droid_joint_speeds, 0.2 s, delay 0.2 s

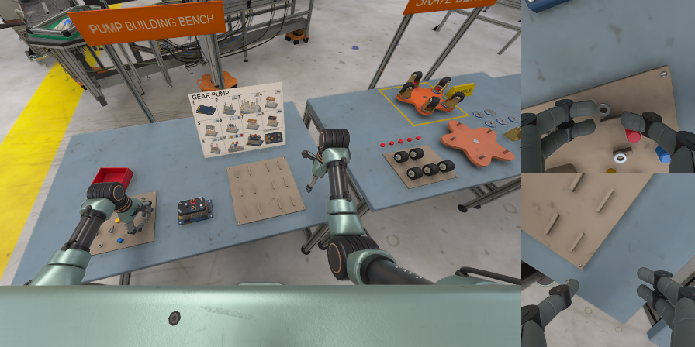R joints 21 -4 87 -3 -108 36, 523 -213 121, 0 0 -100, 81 -59 0, 69, tips 0 -44 146, 12 43 147, -12 43 146. L joints -2 36 83 36 -83 -11, 401 467 18, 0 0 -100, -99 12 0, 26, tips 0 22 129, 12 -21 131, -12 -21 131. Torso joints 886. Base. Head 0 56. Camera 125 1 777, 55 0 -83, 0 -100 0

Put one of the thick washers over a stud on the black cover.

[0.00, 0.00, 0.00, 0.00, 0.00, 0.00, 0.45, 0.000, 0.000, 0.000, 0.000, 0.000, 0.000, 0.000, 0.000, 0.000, 0.08, -0.06, -0.16, -0.05, 0.05, -0.09, 0.79, 0.000, 0.000, 0.000, 0.000, 0.000, 0.000, 0.000, 0.000, 0.000, 0.000, 0.000, 0.000, 0.00, 0.00, 0.00]
